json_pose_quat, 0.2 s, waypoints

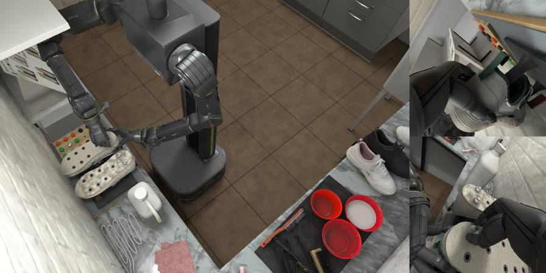R 396 3 184, -6 0 -100, 30 95 -2, 13, tips 15 21 104, 13 55 105, 6 38 58, -9 35 52, -18 34 47. L 390 -29 125, 100 -4 7, 4 100 0, 66, tips 13 7 104, 18 -70 106, 4 -74 106, -10 -75 103, -23 -74 92. Base. Camera 463 710 1271, -32 -37 -87, -76 65 0
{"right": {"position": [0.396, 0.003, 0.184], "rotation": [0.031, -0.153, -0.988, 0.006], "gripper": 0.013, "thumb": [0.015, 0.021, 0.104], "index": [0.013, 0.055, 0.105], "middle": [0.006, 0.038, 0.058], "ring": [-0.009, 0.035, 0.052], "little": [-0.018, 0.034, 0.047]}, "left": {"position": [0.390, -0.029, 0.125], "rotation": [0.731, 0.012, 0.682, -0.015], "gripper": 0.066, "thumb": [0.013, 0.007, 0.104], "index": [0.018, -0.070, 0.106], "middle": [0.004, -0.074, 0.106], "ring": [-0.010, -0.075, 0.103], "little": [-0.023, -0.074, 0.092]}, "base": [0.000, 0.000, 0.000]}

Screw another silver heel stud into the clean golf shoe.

{"right": {"gripper": 0.011, "thumb": [0.003, 0.024, 0.104], "index": [0.024, 0.053, 0.105]}, "left": {"position": [0.391, -0.029, 0.125], "rotation": [0.731, 0.013, 0.682, -0.014], "gripper": 0.051, "thumb": [0.012, -0.026, 0.106], "index": [0.018, -0.050, 0.103], "middle": [0.004, -0.059, 0.103], "ring": [-0.010, -0.071, 0.103]}}
